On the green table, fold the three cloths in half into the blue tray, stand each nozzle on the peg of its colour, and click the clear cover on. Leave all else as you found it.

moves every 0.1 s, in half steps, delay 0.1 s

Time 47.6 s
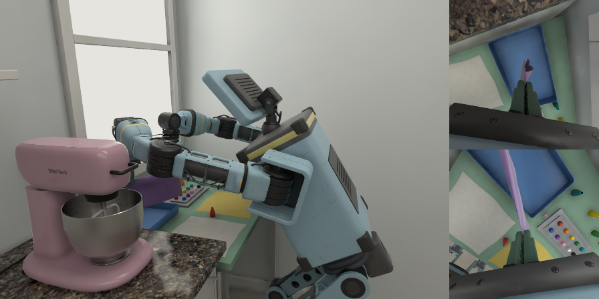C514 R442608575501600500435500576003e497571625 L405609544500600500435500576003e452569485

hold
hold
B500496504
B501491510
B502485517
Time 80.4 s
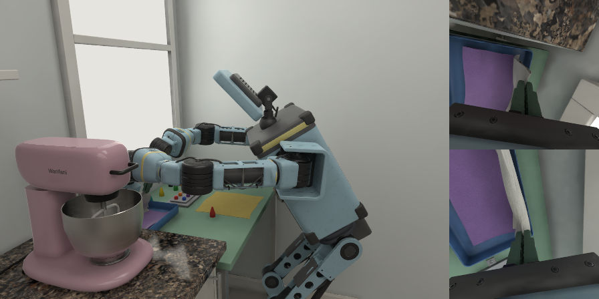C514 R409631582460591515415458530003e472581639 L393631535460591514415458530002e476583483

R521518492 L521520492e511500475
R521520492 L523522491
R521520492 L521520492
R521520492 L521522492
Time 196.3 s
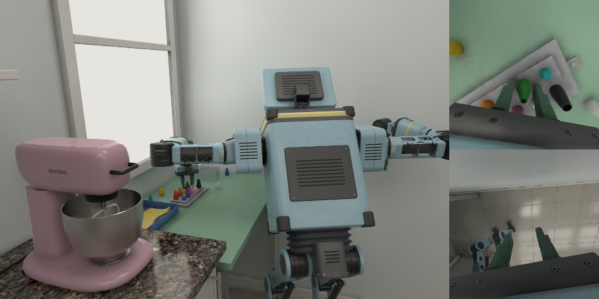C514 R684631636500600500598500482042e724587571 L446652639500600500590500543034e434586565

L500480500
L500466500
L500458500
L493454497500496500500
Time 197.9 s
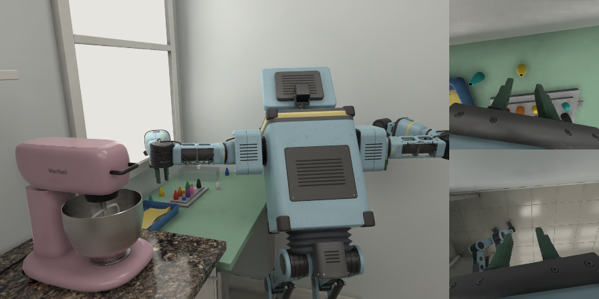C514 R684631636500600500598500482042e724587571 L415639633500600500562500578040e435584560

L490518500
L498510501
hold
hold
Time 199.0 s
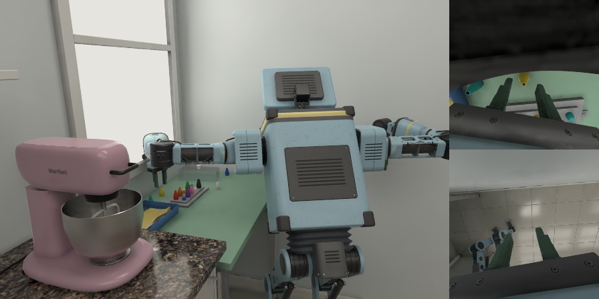C514 R684631636500600500598500482042e724587571 L413644633500600500561500579043e435584560

L500532500
L500532500
L500532500
L500530500
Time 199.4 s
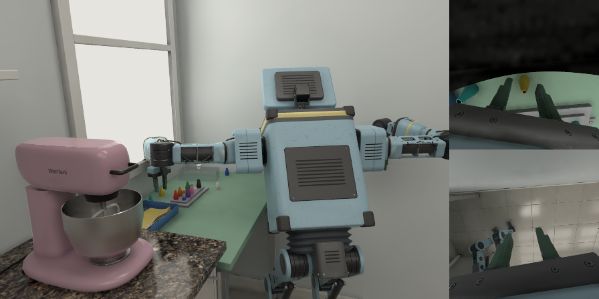C514 R684631636500600500598500482042e724587571 L413651633500600500561500579043e435584561

L500524500
L502518499
hold
L500502500
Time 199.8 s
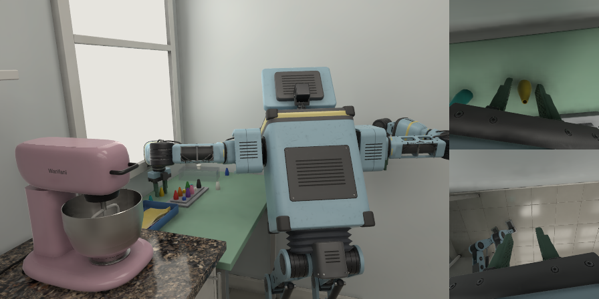C514 R684631636500600500598500482042e724587571 L413656633500600500561500579043e434585562

hold
hold
L500500500500500500496
hold
L500498500500500500496
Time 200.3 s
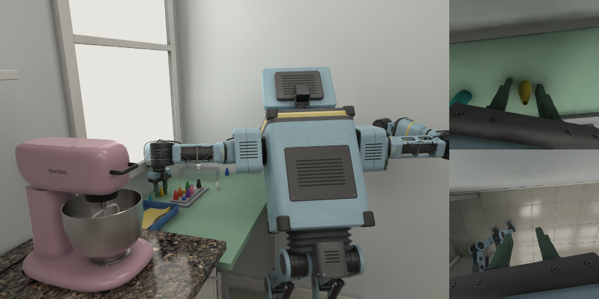C514 R684631636500600500598500482042e724587571 L413657633500600500561500579039e434585562

hold
L500500500500500500496
hold
L500500500500500500496
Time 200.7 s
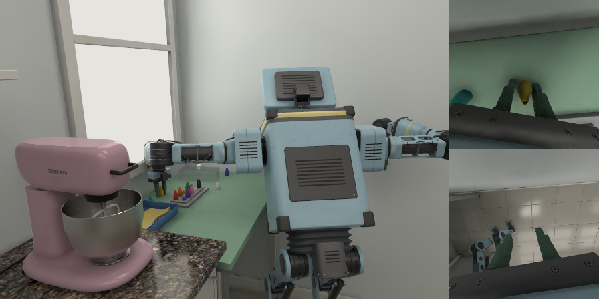C514 R684631636500600500598500482042e724587571 L413656633500600500561500579031e434585562

hold
L500500500500500500496
hold
L500500500500500500496
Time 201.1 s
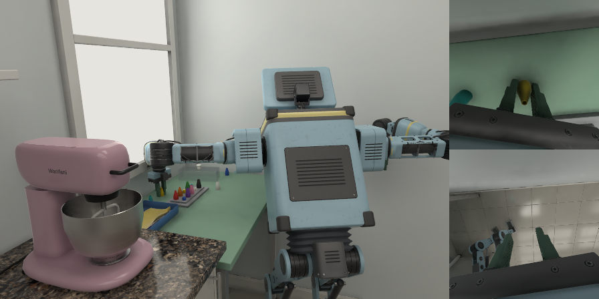C514 R684631636500600500598500482042e724587571 L413656633500600500561500579025e434585562

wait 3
L500492500
L500480500
L500466500
L500454500e501504494
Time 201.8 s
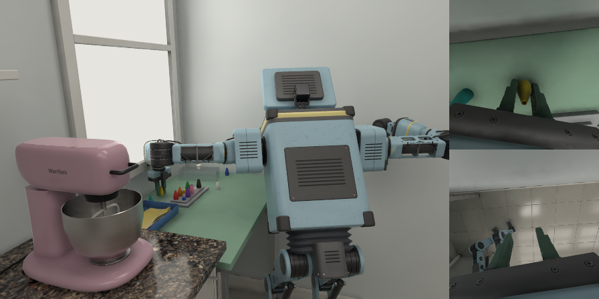C514 R684631636500600500598500482042e724587571 L413654633499600501561500579024e434584561

L500448500
L503448500
L512452499499506498500
L525460497499512498500
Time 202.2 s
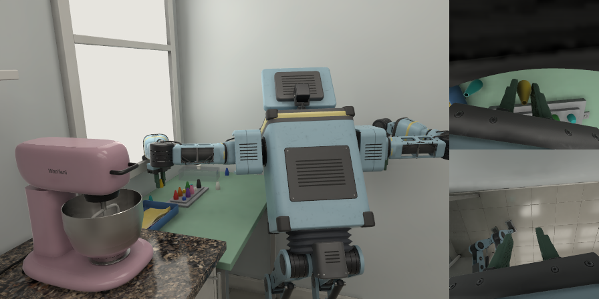C514 R684631636500600500598500482042e724587571 L413644633499600501561500579024e435584560

L541476495500518500500
L554492493500524500500
L562502490500530500500
L566504492500532500500
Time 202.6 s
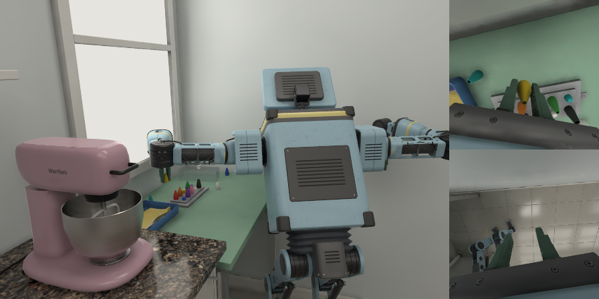C514 R684631636500600500598500482042e724587571 L422638632500600500571500570024e436583557

L563504492499530498500e503502490
L557502494499526498500e501506492
L548502495500522500500
L538502495500518500500
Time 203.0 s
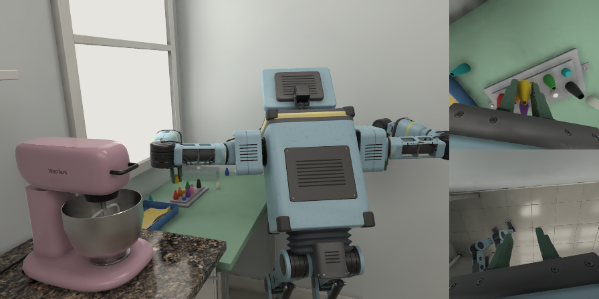C514 R684631636500600500598500482042e724587571 L435639631500600500585500552024e436583554

L527502496499512498500
L516500498499508498500
L509502499
hold
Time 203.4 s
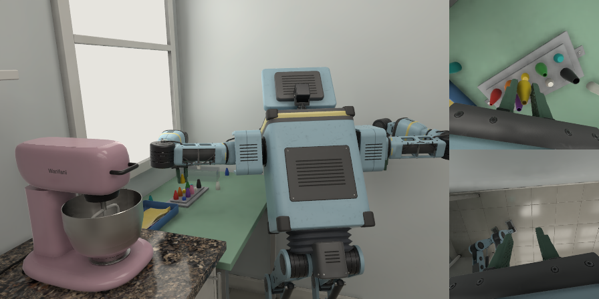C514 R684631636500600500598500482042e724587571 L442639630500600500590500543024e436583554

hold
hold
hold
L500508500
L500518500
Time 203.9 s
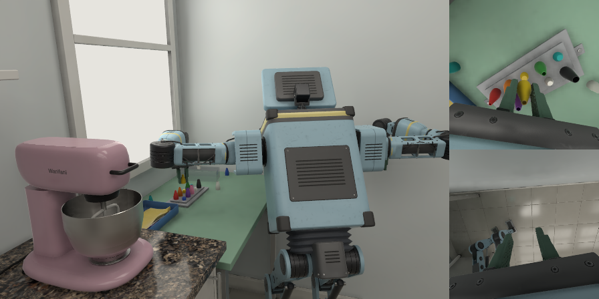C514 R684631636500600500598500482042e724587571 L442639630500600500590500543024e436583554

L502526499
L502530499
L502528499
L501522502503500500500
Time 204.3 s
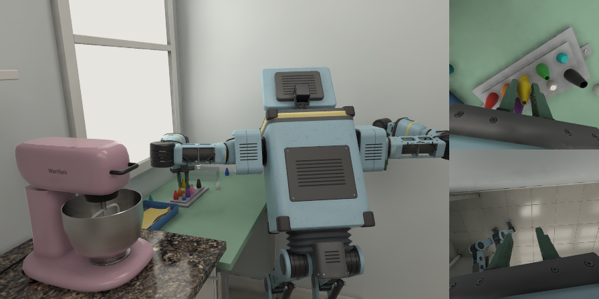C514 R684631636500600500598500482042e724587571 L442645629500600499590500543024e436583554

L500516500
L500514500500500500500
L500514500
L500516500
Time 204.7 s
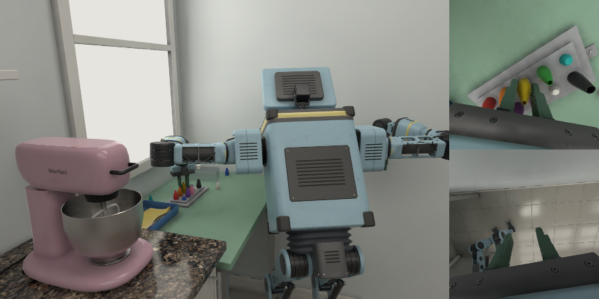C514 R684631636500600500598500482042e724587571 L442648629500600500590500543024e436583554

L500514500
L500512500
hold
L500502500
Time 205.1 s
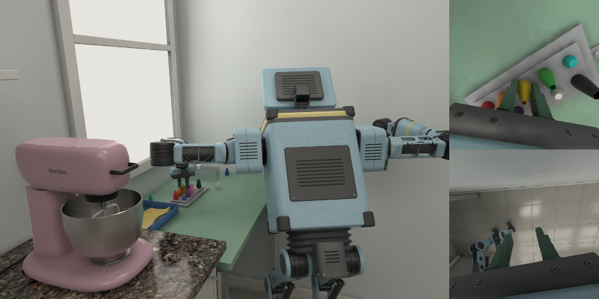C514 R684631636500600500598500482042e724587571 L442652630500600500590500543024e436583555

hold
L500502500500500500505
L500502500500500500510
hold
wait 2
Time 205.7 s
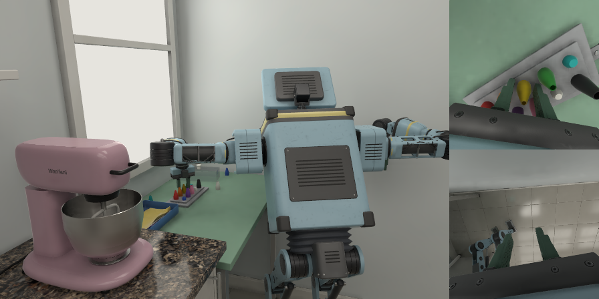C514 R684631636500600500598500482042e724587571 L442652630500600500590500543034e436583555

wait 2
L500490500
L500480500e501506494
L500466500
L499454498
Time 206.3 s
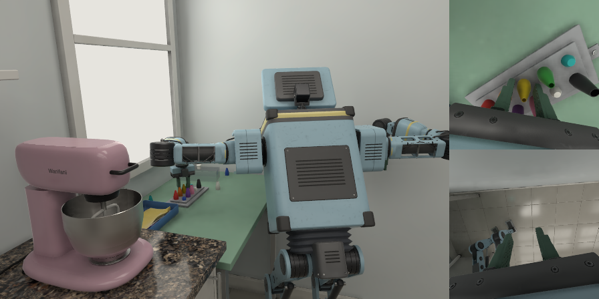C514 R684631636500600500598500482042e724587571 L442650630500600500590500543034e436583554

L491450494500506500500
L483454490500512500500
L474472484500516500500
L468488479500520500500
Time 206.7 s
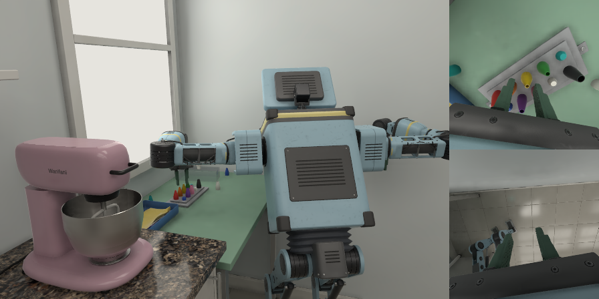C514 R684631636500600500598500482042e724587571 L440639628500600500592500539034e437583552

L459496473500526500500
L452500468500532500503e510504473
L450500467500534500500e510504473
L448498468501532502500
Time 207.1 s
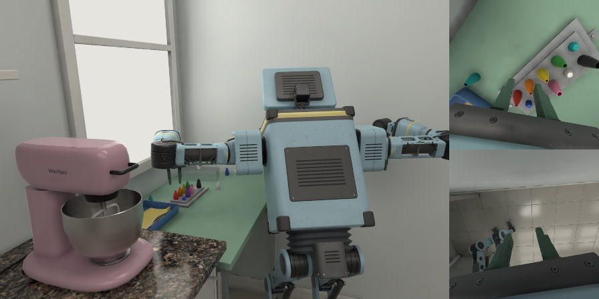C514 R684631636500600500598500482042e724587571 L432638622500600500598500520037e439582546

L448500466500532503500
L450500467498534501500
L450498467500534500500
L450498467500532500503
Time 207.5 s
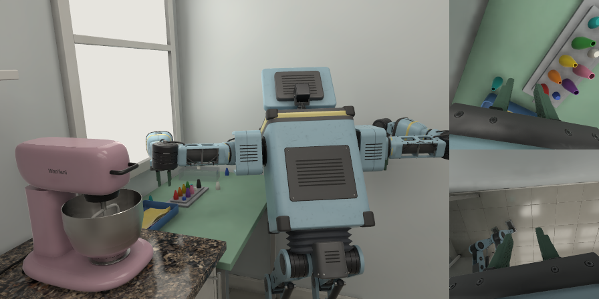C514 R684631636500600500598500482042e724587571 L420638615500600500600500495037e441581542

L454500469500530500500
L461502473501526502500e504506492
L466510480501520502500e503510493
L468520486498516501500
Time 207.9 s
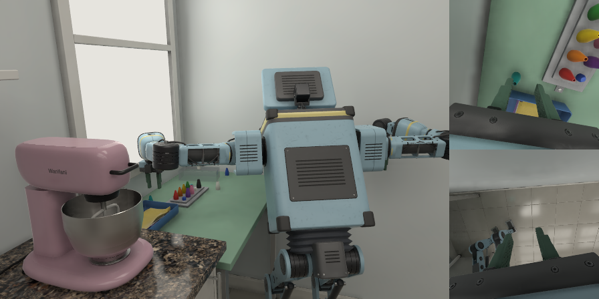C514 R684631636500600500598500482042e724587571 L411638608500600501596500472040e443581539

L478522493498510501500
L490520500
hold
hold
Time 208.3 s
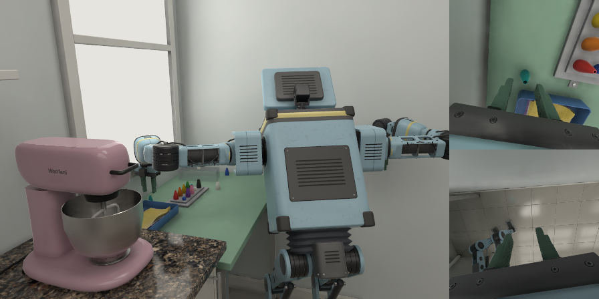C514 R684631636500600500598500482042e724587571 L406641606500600500593500464040e442582540

hold
hold
L502508499
L500516497
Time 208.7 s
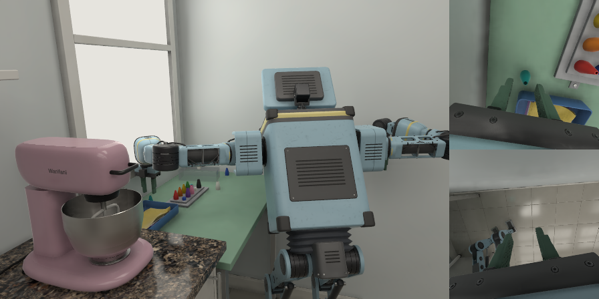C514 R684631636500600500598500482042e724587571 L406642607500600500594500465040e442582540

L500524497
L502530496
L502532499
L500532500
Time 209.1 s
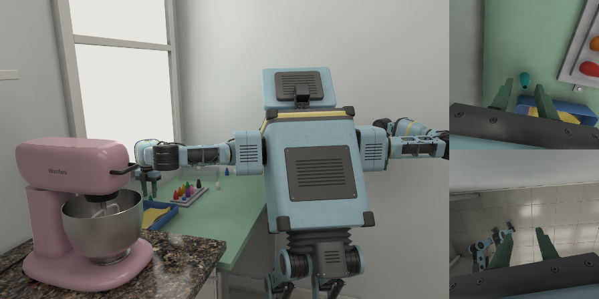C514 R684631636500600500598500482042e724587571 L406648606500600500594500465040e442582540

L500532500
L500530500
L500524500e498512501
L500516500e498512501
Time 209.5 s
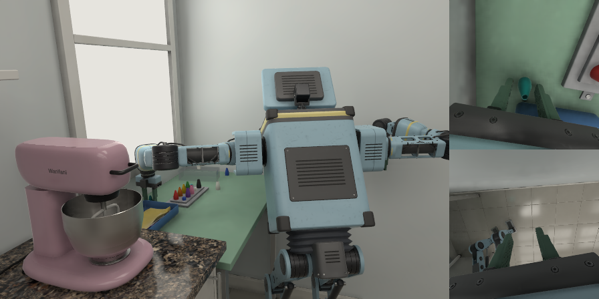C514 R684631636500600500598500482042e724587571 L406655606500600500594500465040e442583541

L500508500e500502500
hold
L500500500
hold
L500500500500500500496
